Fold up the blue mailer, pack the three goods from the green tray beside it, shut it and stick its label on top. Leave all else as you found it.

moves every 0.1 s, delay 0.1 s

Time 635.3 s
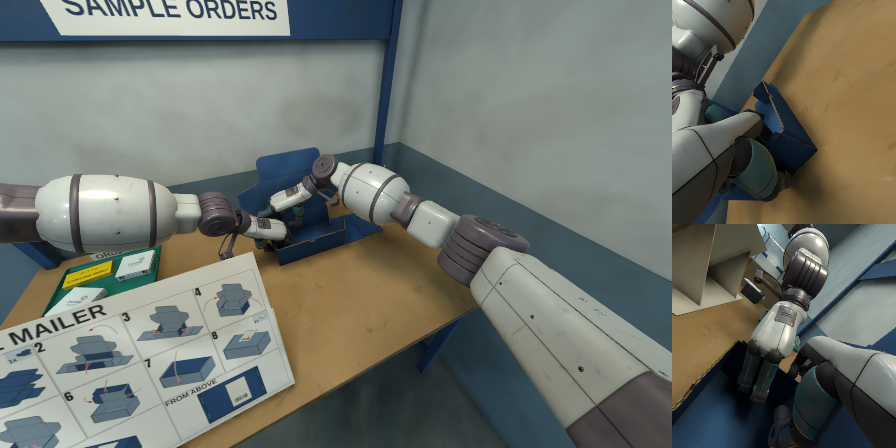C539 R454622397467594507410471466029t524525634i524595632m508554593e568577325 L448634382486594531409500458004t521452652i529428653m506427652e354533290 E503540

Ri500495506
hold
Ri500495507
R500521501t500498501i499497507
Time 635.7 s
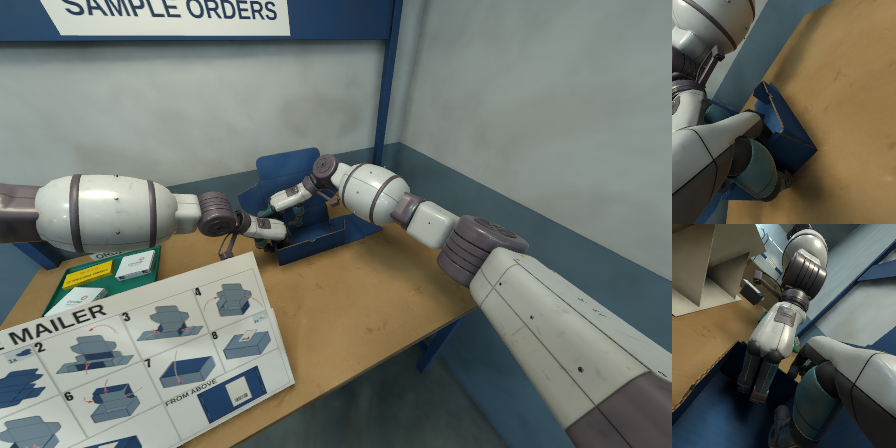C539 R454621397467594506411471466028t524525634i524594634m508554593e568577325 L448634382486594531409500458004t521452652i529428653m506427652e354533291 E503540

R500509501t498494507i499500512
R500496501502500494500t496491512i497506517
R499480500501501495500t498490516i498509519
R503467499500503496500t500492512e511475505
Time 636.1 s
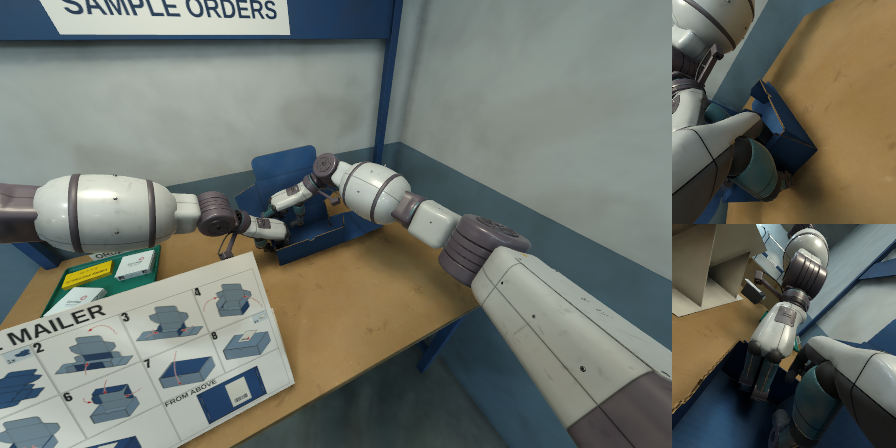C540 R455619396469595507410473466035t521518643i523591649m508554593e569574325 L448634381486594531409500458004t522453652i529428653m506429652e353533289 E503540

R516467497497508495500t502489508i500511506
R530473497494514494500t502489503i500513500
R538480497492517494500t501489501i499515498 Lt503477490i500514495
R539481497492517494500t500488500i499516497e542479493 Lt503474489i500516494m500506498
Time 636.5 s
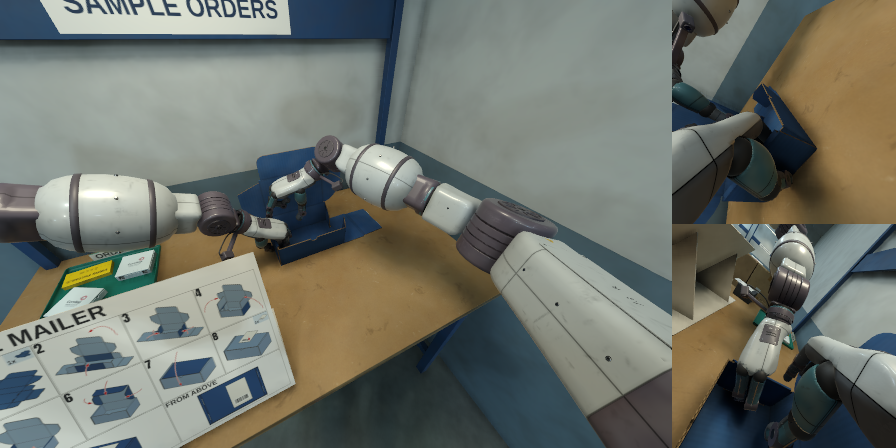C540 R463608395477597505404478481056t523505654i522607657m508554593e582565325 L449634382486594531409500458004t522451652i529428653m506428652e354533290 E503540

R538483497491517494500t498488500i499514498e538478493
R537484497491518495500t498488499i500512498e537478492 Lt503475490
R535488498491518496500t499491498i501509498e533483491 Lt502479492i500514495
R534491500491517498500e530487490 Lt502482493i500512496m500504498
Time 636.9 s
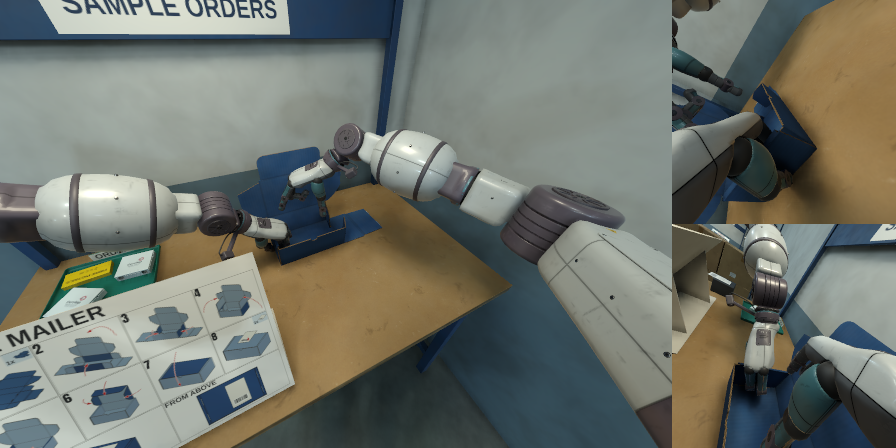C540 R479600394485599498401485508080t521490653i521626654m508554593e598556322 L449634381486594531409500459003t522451652i529427654m506427652e354533290 E503540

R531497502490517500500e527492489
R529501503490518501500
R526504503490518502500
R525506504490517503500
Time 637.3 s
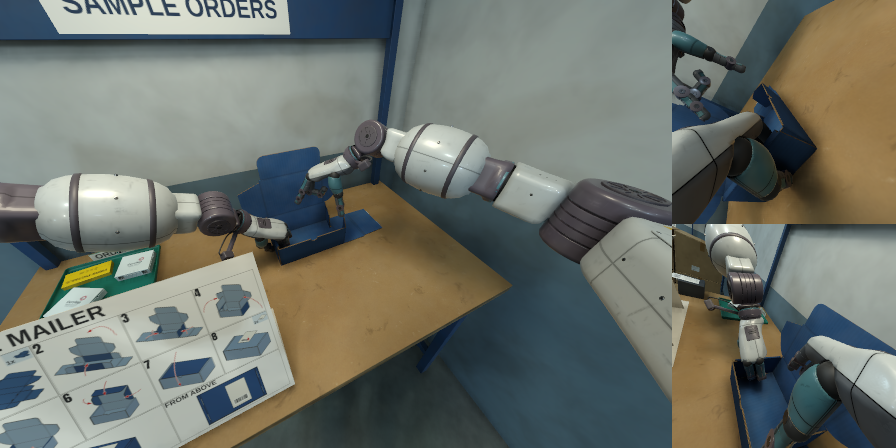C540 R491599394484598489407488535085t521486652i522629653m508554593e608554317 L449634381486594531409500459004t522451652i529427654m506427652e354533290 E503540

R525507505490517503500
R525507505491518503500
R525507504491518503500e521499487
R525507504491517504500e520497488
